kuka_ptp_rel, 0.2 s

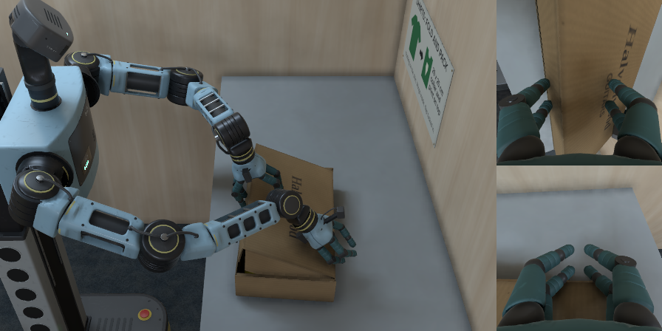R joints 67 16 -70 54 -148 54 -40, 747 -151 89, 71 -5 -70, -7 -100 0, 13, tips 18 -14 131, 19 15 131, -19 15 131, -19 -15 131. L joints 74 13 -73 85 -124 94 63, 542 -4 143, 32 -2 -95, 95 -5 32, 82, tips 18 49 132, 19 -49 131, -19 -49 131, -19 49 131. Torso joints 678. Base. Camera 515 -1126 1222, 0 75 -66, 100 -1 -1

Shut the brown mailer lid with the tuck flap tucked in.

R: GRIP(13.1)
L: PTP_REL {A1 -0.05, A2 -0.25, A3 0.04, A4 -0.72, A5 0.38, A6 0.01, A7 -0.45}
L: GRIP(79.1)
